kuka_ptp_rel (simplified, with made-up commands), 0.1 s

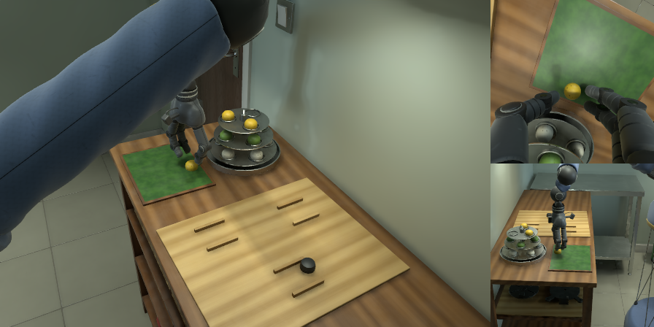R joints 118 12 -121 95 -64 24 82, 786 26 63, 1 -1 -100, 0 100 -1, 44, tips 0 -34 176, 15 32 177, -15 33 178. Torso joints 577. Base. Camera 160 -738 710, 62 54 -57, 68 -74 3

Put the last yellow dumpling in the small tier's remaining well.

PTP_REL {A1 -0.17, A2 -0.02, A3 -0.06, A4 -0.06, A5 0.08, A6 -0.14, A7 -0.03}
GRIP(43.0)
SET_thumb({thumb_x 0.0, thumb_y 2.1, thumb_z 0.0})
SET_index({index_x 0.0, index_y -2.1, index_z 0.0})
SET_middle({middle_x 0.0, middle_y -2.1, middle_z 0.0})
